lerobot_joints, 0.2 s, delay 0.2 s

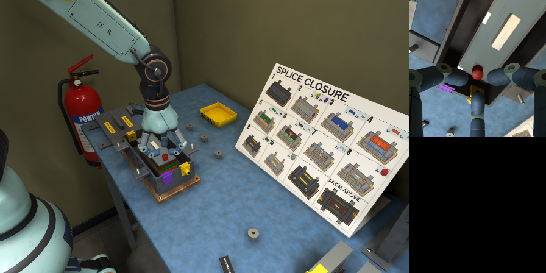R joints 11 7 124 3 41 -12, 354 -67 105, 0 0 -100, 100 0 0, 27, tips 0 -22 132, 19 11 132, -19 11 132. Torso joints 259. Base. Camera 121 -600 581, 46 66 -60, 81 -59 -2
{"j1.pos": 10.6, "j2.pos": 6.9, "j3.pos": 123.8, "j4.pos": 2.5, "j5.pos": 41.0, "j6.pos": -12.4, "grip.pos": 19, "thumb_x.pos": 0.0, "thumb_y.pos": -21.6, "thumb_z.pos": 132.2, "index_x.pos": 18.8, "index_y.pos": 10.8, "index_z.pos": 132.3, "middle_x.pos": -18.9, "middle_y.pos": 11.1, "middle_z.pos": 132.3, "t1.pos": 259.1, "forward.pos": 0.0, "left.pos": 0.0, "turn_left.pos": 0.0}

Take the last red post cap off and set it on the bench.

{"j1.pos": 10.4, "j2.pos": 9.9, "j3.pos": 125.1, "j4.pos": 2.7, "j5.pos": 36.8, "j6.pos": -12.4, "grip.pos": 20, "thumb_x.pos": 0.0, "thumb_y.pos": -21.5, "thumb_z.pos": 132.3, "index_x.pos": 19.4, "index_y.pos": 11.0, "index_z.pos": 132.4, "middle_x.pos": -19.3, "middle_y.pos": 11.1, "middle_z.pos": 132.3, "t1.pos": 259.0, "forward.pos": -0.1, "left.pos": -0.1, "turn_left.pos": 0.0}
